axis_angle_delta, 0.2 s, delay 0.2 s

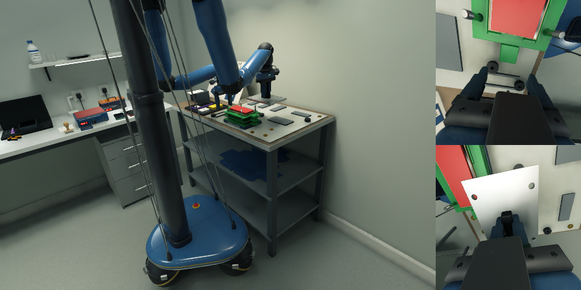R 487 -89 941, 0 0 -100, 100 0 0, 20. L 386 157 864, 0 0 -100, -100 0 0, 80. Base. Camera -430 -992 1296, 49 75 -44, 81 -58 -10

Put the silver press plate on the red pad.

right position: -6.7 7.0 0.0; rotation: 0.84 0.08 0.53 0.2; gripper: 0.0
left position: -0.1 0.0 0.0; rotation: -0.38 -0.93 0.02 0.2
base: 0.0 0.0 0.0
